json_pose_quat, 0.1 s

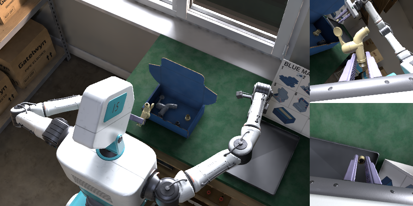R 622 -356 819, 1 0 -100, 100 9 1, 22. L 342 57 902, 9 -100 -3, -43 -7 90, 28. Base. Camera -399 -509 2549, 44 29 -85, 50 -86 -3
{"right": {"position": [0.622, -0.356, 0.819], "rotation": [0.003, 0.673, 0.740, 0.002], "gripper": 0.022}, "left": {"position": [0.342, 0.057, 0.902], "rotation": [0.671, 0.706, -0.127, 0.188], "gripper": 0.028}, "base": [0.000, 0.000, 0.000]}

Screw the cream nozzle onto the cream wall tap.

{"right": {"position": [0.607, -0.332, 0.852], "rotation": [-0.001, 0.592, 0.806, -0.001], "gripper": 0.000}, "left": {"position": [0.342, 0.057, 0.903], "gripper": 0.000}}
